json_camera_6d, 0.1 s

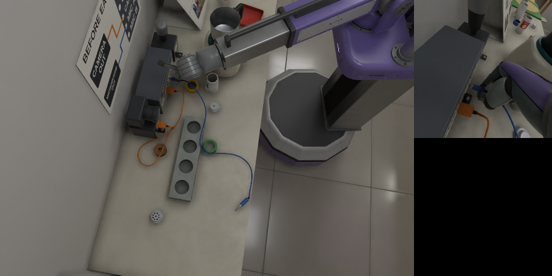R -109 -218 1251, -35 47 81, 25 -79 56, 0, tips 13 40 120, 16 61 122, 7 32 70, -8 28 64, -17 31 56. Base. Camera 1169, 2 -32 -95
{"arm": {"position": [-0.109, -0.218, 1.251], "rotation": [-0.902, -0.403, -0.156, 0.255, -0.787, 0.561], "gripper": 0.000, "thumb": [0.013, 0.040, 0.120], "index": [0.016, 0.061, 0.122], "middle": [0.007, 0.032, 0.070], "ring": [-0.008, 0.028, 0.064], "little": [-0.017, 0.031, 0.056]}, "base": [0.000, 0.000, 0.000]}

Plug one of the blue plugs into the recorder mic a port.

{"arm": {"position": [-0.118, -0.218, 1.251], "rotation": [-0.894, -0.425, -0.142, 0.284, -0.782, 0.555], "gripper": 0.000, "thumb": [0.021, 0.072, 0.101], "index": [0.023, 0.027, 0.106], "middle": [0.007, 0.032, 0.070], "ring": [-0.008, 0.028, 0.063], "little": [-0.017, 0.031, 0.058]}, "base": [0.000, 0.000, 0.000]}
